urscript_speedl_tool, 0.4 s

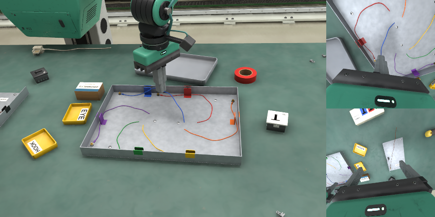R -450 271 576, 0 100 0, -97 0 25, 110. L -43 437 654, 1 100 -1, -72 0 -69, 0. Camera 490, -5 61 79, 100 8 0

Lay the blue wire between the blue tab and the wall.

speedl(in_tool([-0.002, 0.001, -0.001, 0.00, 0.00, 0.00]), a=5) # right
rq_move(0) # right
speedl(in_tool([-0.068, -0.061, -0.034, -0.02, 0.00, 0.38]), a=5) # left
rq_move(255) # left
